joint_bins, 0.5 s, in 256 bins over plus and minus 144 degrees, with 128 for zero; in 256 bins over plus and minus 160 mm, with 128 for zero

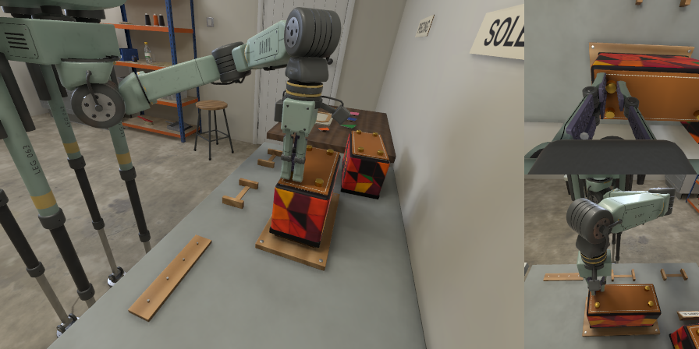R joints -44 105 78 92 75 101 -49, 745 -35 969, 0 0 -100, 3 100 0, 16. Torso joints 618. Base. Camera 804 -490 1209, -23 84 -49, 95 30 6

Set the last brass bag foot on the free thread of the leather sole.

128 127 127 128 129 129 185 24 127 128 128 128
